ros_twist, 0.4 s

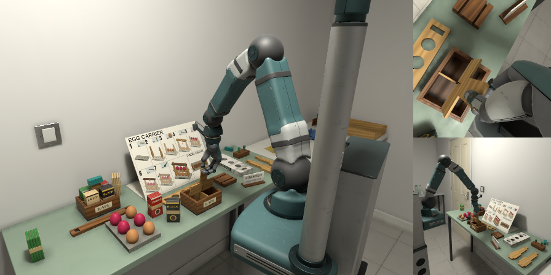R 458 -108 176, 22 56 -80, -28 -75 -60, 0, tips 39 56 115, 20 45 117, 5 43 114. Base. Camera -169 686 692, 57 -75 -34, -79 -61 0

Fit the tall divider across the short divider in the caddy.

twist: {linear: {x: 0.002, y: 0.003, z: -0.004}, angular: {x: 0.00, y: 0.00, z: 0.00}}
gripper: {position: 0.000}
thumb: {thumb_x: 0.000, thumb_y: 0.000, thumb_z: 0.000}
index: {index_x: 0.000, index_y: 0.000, index_z: 0.000}
middle: {middle_x: 0.000, middle_y: 0.000, middle_z: 0.000}
cmd_vel: {linear: {x: 0.000, y: 0.000}, angular: {z: 0.000}}
